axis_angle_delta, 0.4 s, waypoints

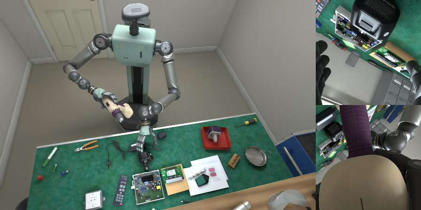R 528 -77 1091, 39 87 -29, -54 48 69, 39, tips 0 -34 144, 23 17 145, 0 23 147, -23 29 146. L 739 189 957, 71 20 -67, -57 73 -38, 119, tips 0 69 145, 23 -68 147, 0 -68 147, -23 -68 146. Camera 1168 194 2083, -56 3 -83, -8 99 9

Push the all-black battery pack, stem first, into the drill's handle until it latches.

right position: -0.4 -1.6 0.0; rotation: -0.83 -0.30 -0.47 1.7; gripper: 2.4; thumb: 0.0 4.9 -2.6; index: 0.0 -2.4 -1.2; middle: 0.0 -2.8 -1.2; ring: 0.0 -3.0 -1.1
left position: -0.1 -1.2 -1.8; rotation: 0.52 0.65 -0.56 17.1; gripper: 12.0; thumb: 0.0 0.0 0.0; index: 0.0 0.0 0.0; middle: 0.0 -0.1 0.0; ring: 0.0 0.0 0.1
